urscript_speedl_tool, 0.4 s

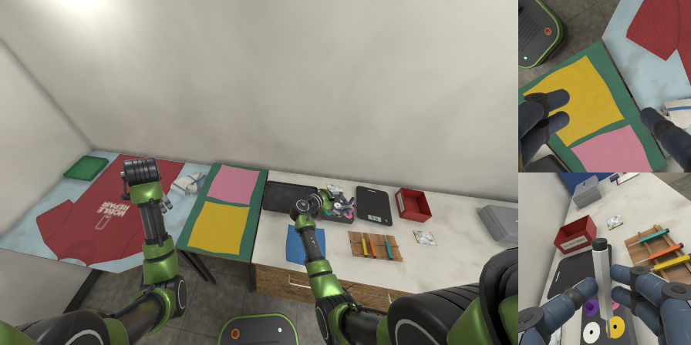R 375 735 439, 91 42 -3, -19 36 -92, 10, tips 0 -14 145, 12 13 146, -12 13 146. L -365 621 393, 0 100 -1, -71 0 71, 66, tips 0 42 145, 12 -41 146, -12 -41 146. Base. Camera 1771, 0 76 65, 100 0 0

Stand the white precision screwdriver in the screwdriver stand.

speedl(in_tool([-0.109, -0.111, 0.027, 0.62, 0.41, -0.69]), a=5) # right
rq_move(255) # right
set_thumb([0.000, 0.000, 0.000]) # right
set_index([0.000, 0.000, 0.000]) # right
set_middle([0.000, 0.000, 0.000]) # right
speedl(in_tool([0.001, 0.001, 0.001, 0.00, 0.00, 0.00]), a=5) # left
rq_move(122) # left
set_thumb([0.000, 0.000, 0.000]) # left
set_index([0.000, 0.000, 0.000]) # left
set_middle([0.000, 0.000, 0.000]) # left
set_base([0.000, 0.000, 0.000])
